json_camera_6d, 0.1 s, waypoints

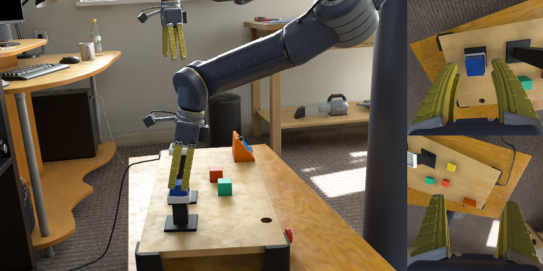R -95 -251 1387, 5 96 28, -27 -26 93, 110. L -58 107 1034, -17 95 28, 3 -28 96, 69. Camera 594, -5 -96 -29
{"right": {"position": [-0.095, -0.251, 1.387], "rotation": [-0.961, 0.126, -0.245, -0.270, -0.261, 0.927], "gripper": 0.110}, "left": {"position": [-0.058, 0.107, 1.034], "rotation": [-0.985, -0.169, -0.018, 0.030, -0.280, 0.959], "gripper": 0.069}}

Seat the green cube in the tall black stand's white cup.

{"right": {"position": [-0.095, -0.251, 1.387], "rotation": [-0.961, 0.126, -0.245, -0.270, -0.261, 0.927], "gripper": 0.110}, "left": {"position": [-0.049, 0.050, 1.037], "rotation": [-0.985, -0.172, -0.011, 0.040, -0.289, 0.956], "gripper": 0.068}}
